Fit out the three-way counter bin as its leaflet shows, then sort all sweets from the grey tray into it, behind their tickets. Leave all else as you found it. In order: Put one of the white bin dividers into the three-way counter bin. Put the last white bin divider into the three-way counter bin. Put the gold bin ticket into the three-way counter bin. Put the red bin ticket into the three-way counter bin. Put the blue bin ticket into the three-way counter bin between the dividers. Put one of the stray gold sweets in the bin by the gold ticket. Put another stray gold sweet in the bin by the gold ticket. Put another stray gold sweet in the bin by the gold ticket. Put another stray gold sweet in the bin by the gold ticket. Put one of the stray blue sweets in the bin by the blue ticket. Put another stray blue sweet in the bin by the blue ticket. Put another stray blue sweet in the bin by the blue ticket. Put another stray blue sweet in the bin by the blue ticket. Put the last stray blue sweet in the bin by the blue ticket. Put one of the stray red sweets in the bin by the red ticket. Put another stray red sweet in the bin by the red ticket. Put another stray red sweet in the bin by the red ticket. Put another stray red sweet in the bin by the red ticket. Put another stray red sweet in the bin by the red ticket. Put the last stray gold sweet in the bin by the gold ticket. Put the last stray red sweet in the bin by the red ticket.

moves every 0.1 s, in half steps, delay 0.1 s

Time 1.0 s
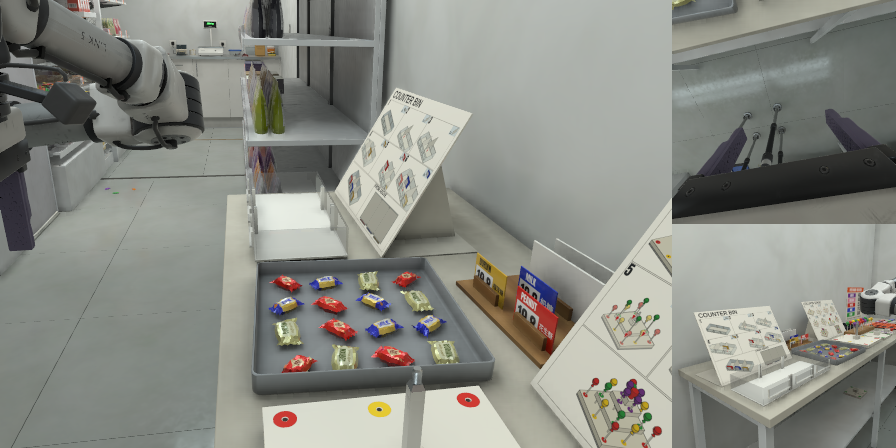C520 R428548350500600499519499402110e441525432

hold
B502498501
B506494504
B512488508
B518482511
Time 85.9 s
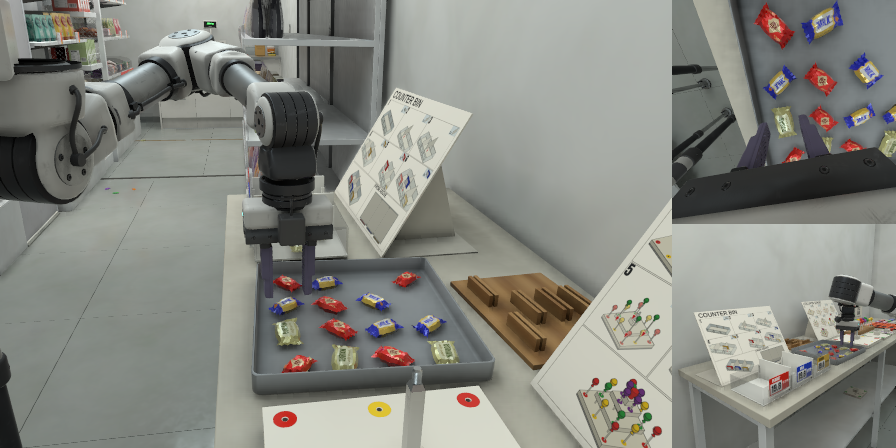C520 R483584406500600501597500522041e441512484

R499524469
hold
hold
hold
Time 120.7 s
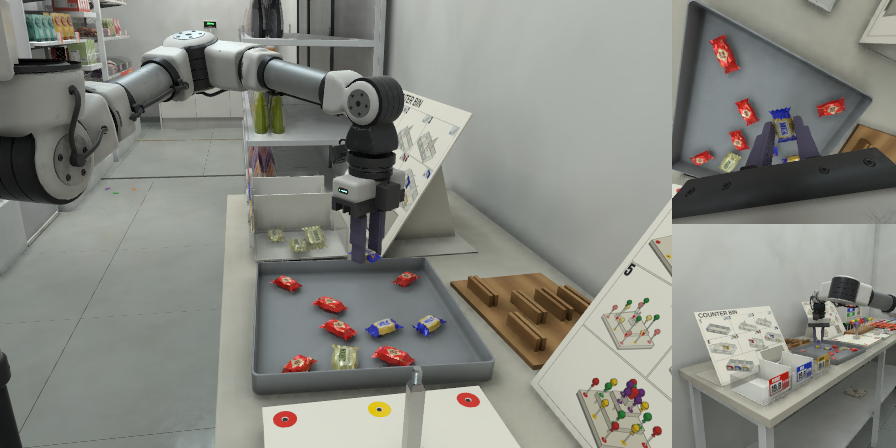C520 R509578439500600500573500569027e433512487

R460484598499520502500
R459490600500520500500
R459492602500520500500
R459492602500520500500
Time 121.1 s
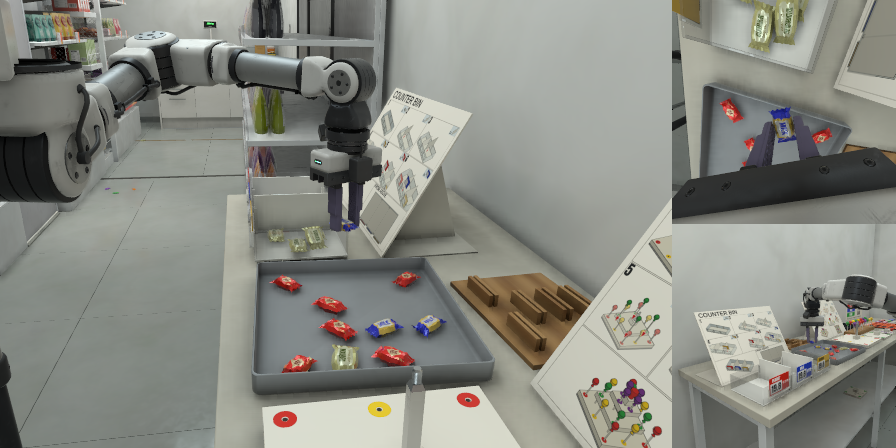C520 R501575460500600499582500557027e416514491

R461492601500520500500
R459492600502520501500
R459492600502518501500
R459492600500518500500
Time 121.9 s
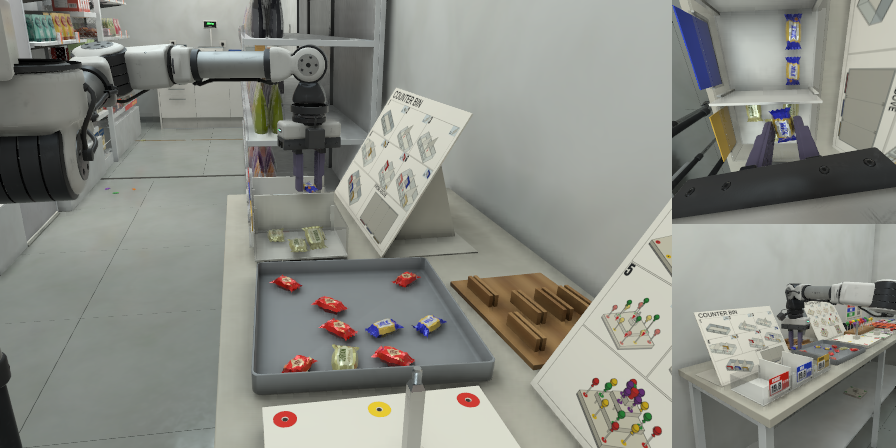C520 R484571503500600499595500532027e395518491

R460514598500520500500
R464538591500518500500
R469560578500516500500
R478580554502512501500
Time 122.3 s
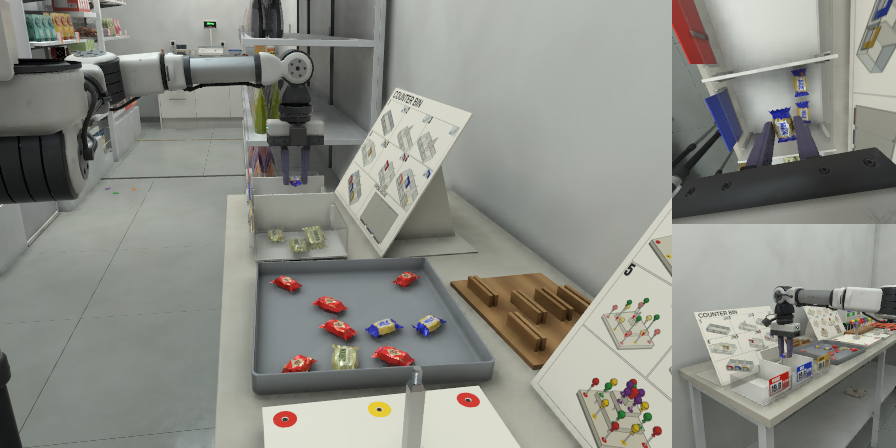C520 R477578522500600499598500519027e392524491

R487584534
R493574515503502499500
R498554505501502498500
R500528500500502500497
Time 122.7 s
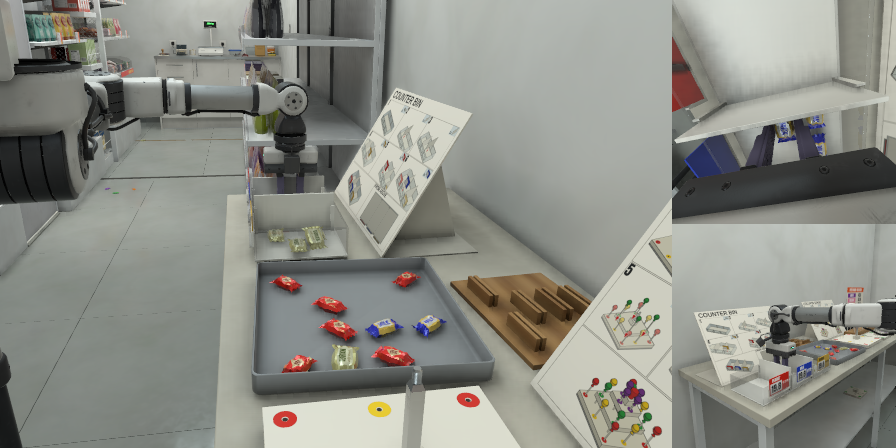C520 R475593526500600500599500516027e391531492

R500510500500500500497
R503500499500500500497
R500498500500500500497
R500498500500500500497
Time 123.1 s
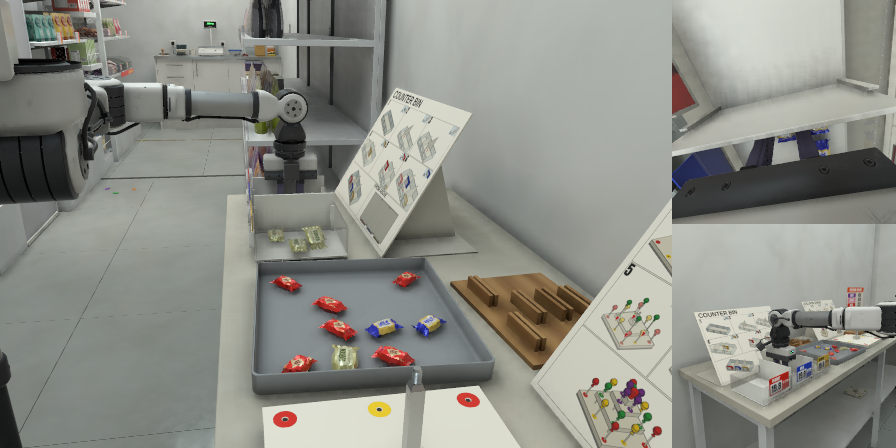C520 R475594526500600500599500516027e392532492

R500500500500500500497
R500500500500500500497
R500500500500500500497
R500500500500500500497
R500500500500500500497
R500500500500500500508
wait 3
R500496500
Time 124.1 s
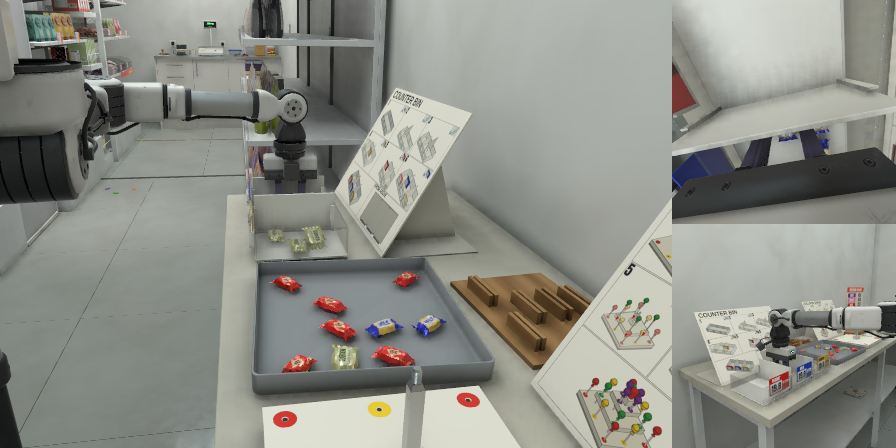C520 R475594526500600500599500516035e391532492

R501480498
R502456496
R505432489500502500500e501474498
R508416477500506500500
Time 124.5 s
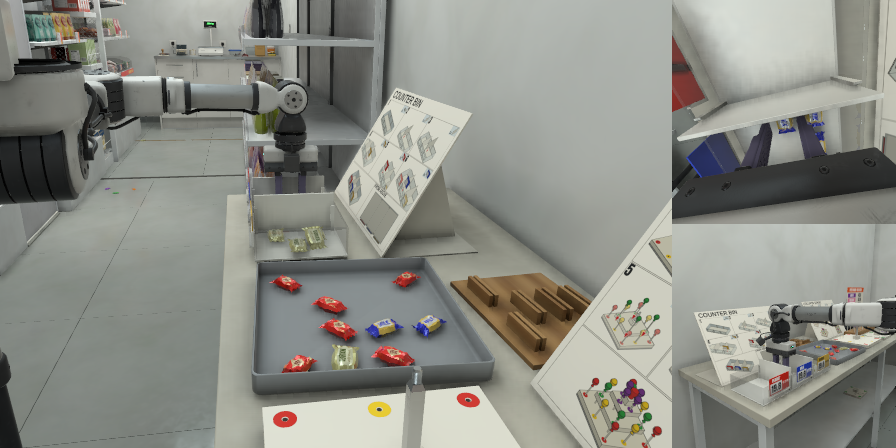C520 R475586525500600500599500515035e391528492

R515416456500514500500
R522426435500520500500
R531450417500524500500
R535472406499526502500
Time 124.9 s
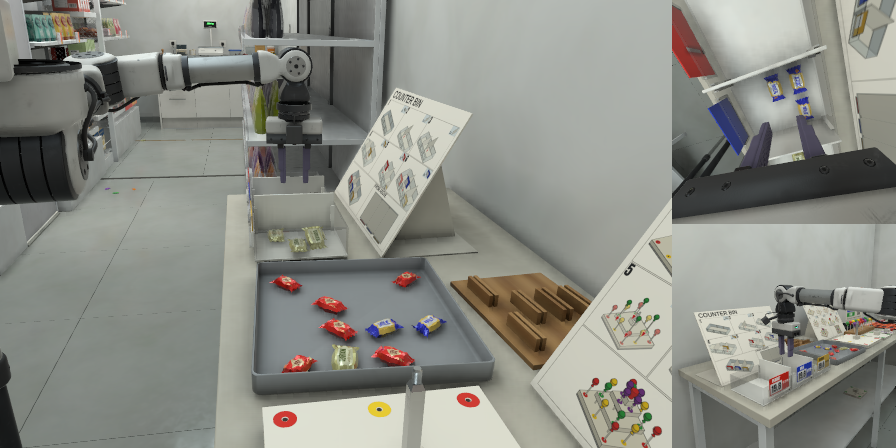C520 R480571513500600500600500503035e392521491

R536494400497528501500
R537506398498530499500
R536514400500530500500
R537516398500528500500
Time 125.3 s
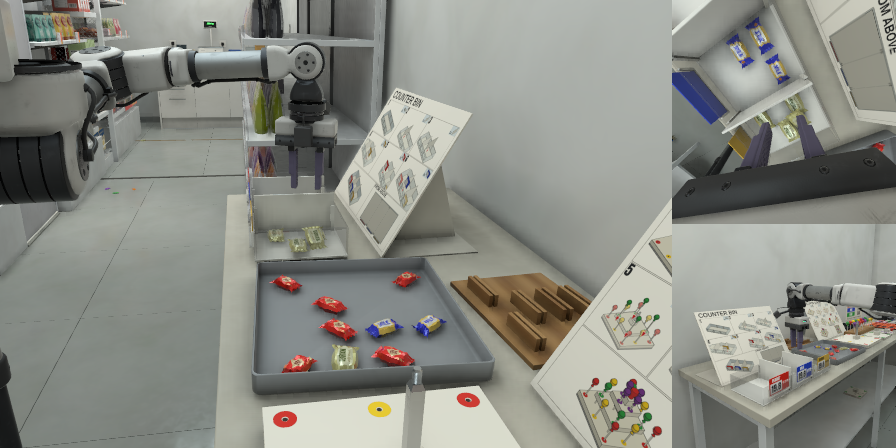C520 R487571492500600500598500482035e397520491

R536516400498528499500
R534514399498530499500
R536514400500530500500
R537516398500528500500
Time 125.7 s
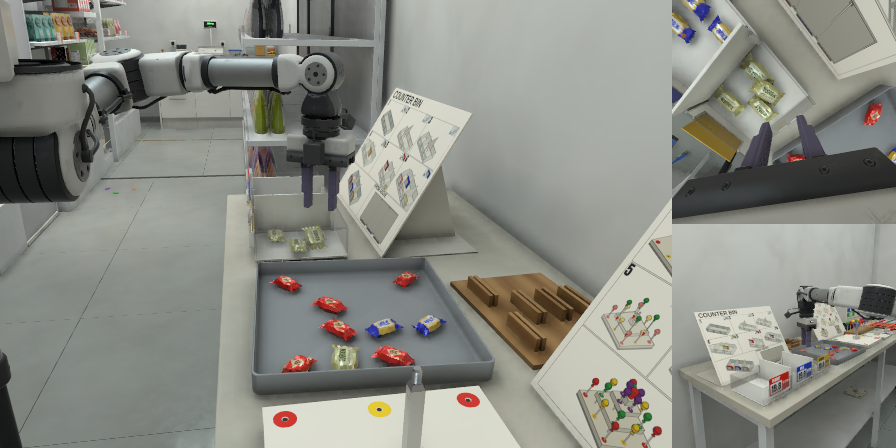C520 R494574471500600500592500461035e407521492

R537516398498528499500
R536516400498530499500
R536514400500530500500
R537514398500530500500
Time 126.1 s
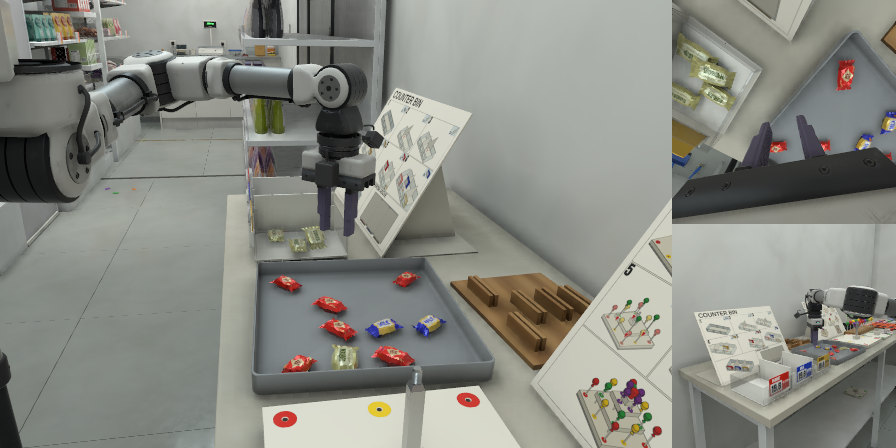C520 R502578449500600500582500443035e422521492

R537516398498528499500
R534516399498528499500
R534516399500528500500
R536514400500530500500
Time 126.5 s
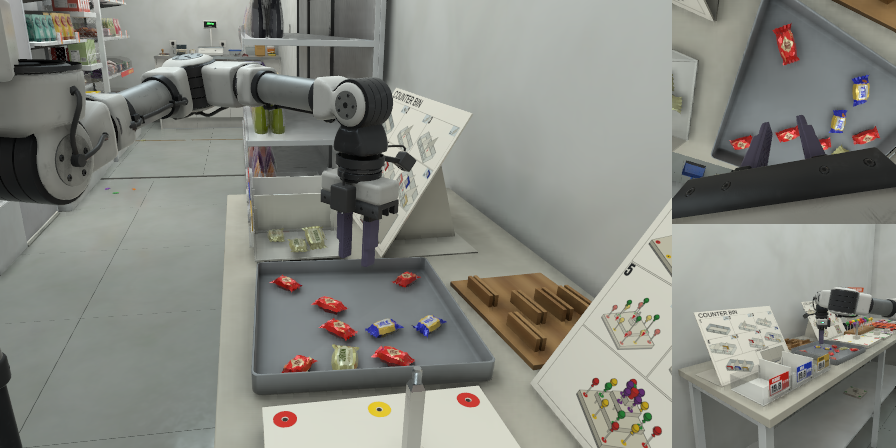C520 R509581428500600500569500427035e440522487

R536514404500528500500
R532516414498524499500
R523520438498518499500
R512524464500512500500
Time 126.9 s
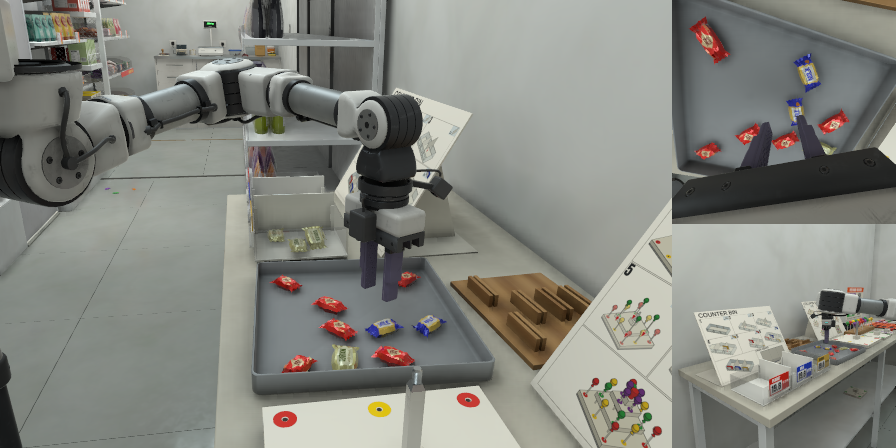C520 R515585410500600500555500416035e456524479

R505518485
hold
hold
R500500500
R500504500498500499503
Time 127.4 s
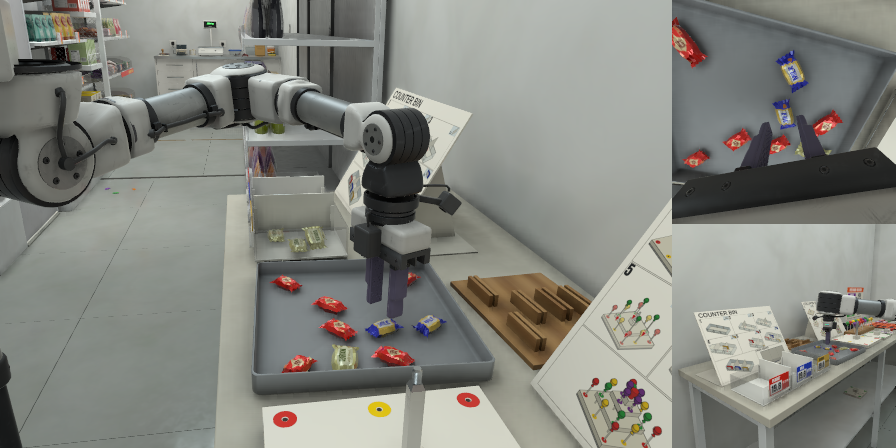C520 R516587408500600500553500415035e459525478

R501518498498498499500
R502534496500496500500
R502540496500496500500
R501538498
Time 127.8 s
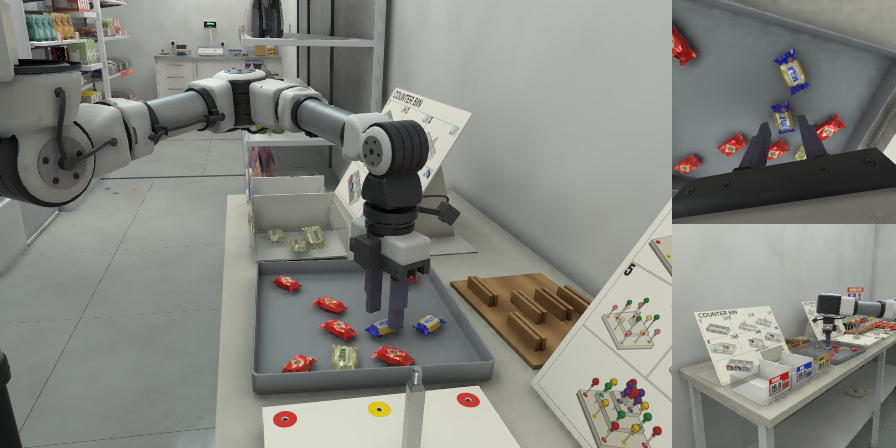C520 R516593408500600500555500416038e459528478

R500524500
hold
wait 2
R499500502500500500486
hold
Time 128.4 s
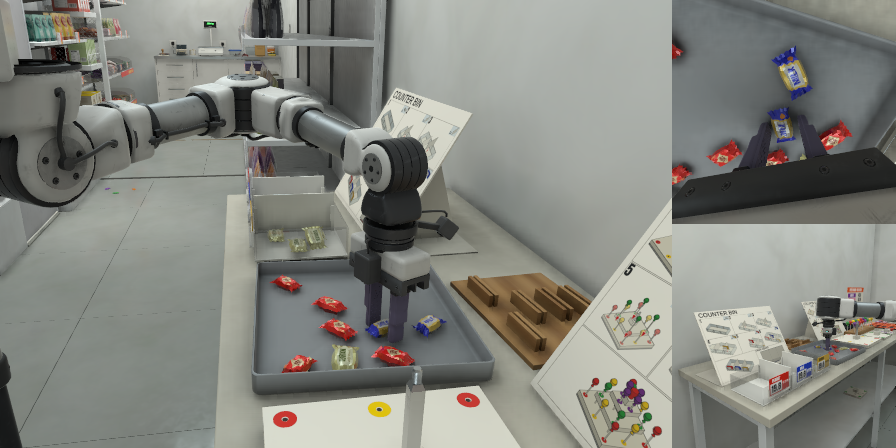C520 R516596408500600499555499416038e459529478

hold
hold
hold
hold
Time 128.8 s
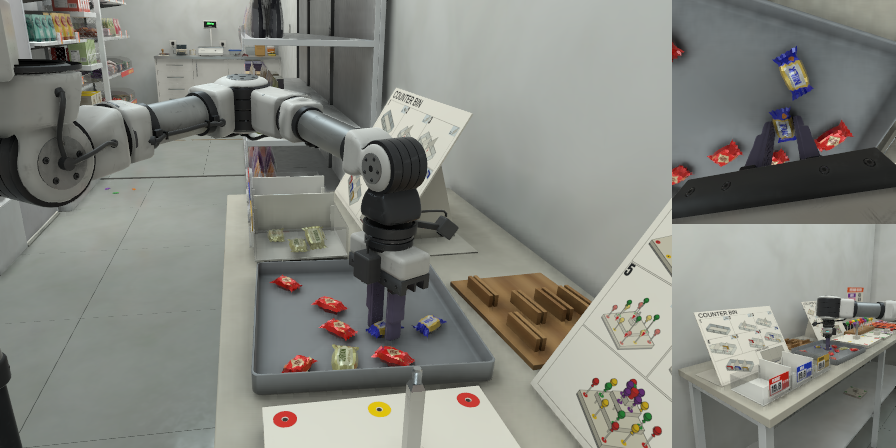C520 R516596408500600499555499416027e459529478

hold
R500500500500500500497
R500500500500500500497
R500500500500500500497
R500500500500500500497
hold
R500500500500500500497
R500500500500500500497
R500500500500500500497
R500500500500500500497
R500500500500500500497
R500496500500500500497
R499476502500498500497
R497456507500496500497
R486446535500488500500
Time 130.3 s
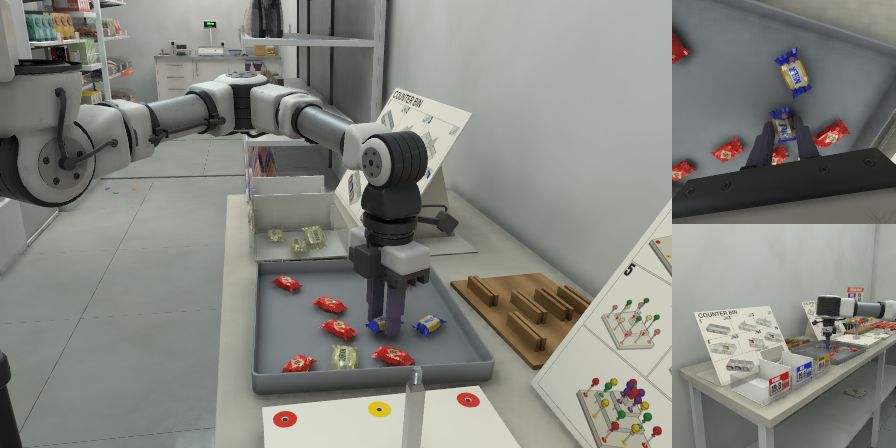C520 R516591409500600499556499417027e458527478

R475450566500480500500
R465462592500472500500e416486541
R461476601500468500500e408494540
R460482605502466501500e402498537
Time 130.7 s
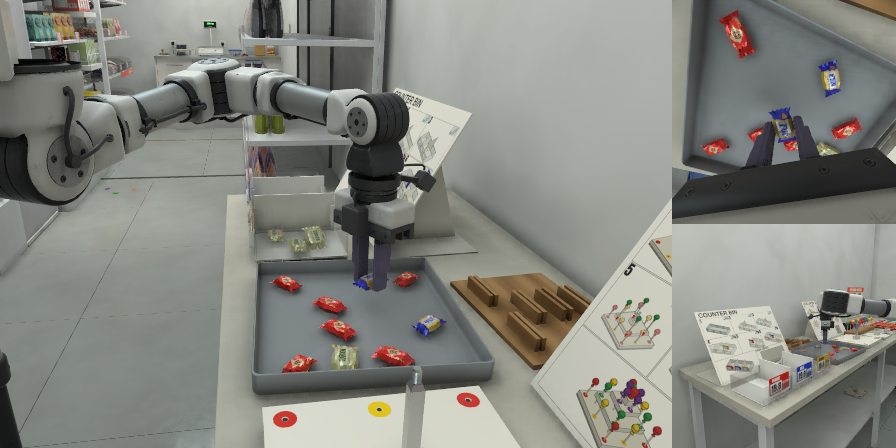C520 R510583426501600499570499429027e442523486

R459484606502466501500e404490527
R459484606499466502500e405490521
R459482606499466502500e405490517
R459482606502464501500e412496511
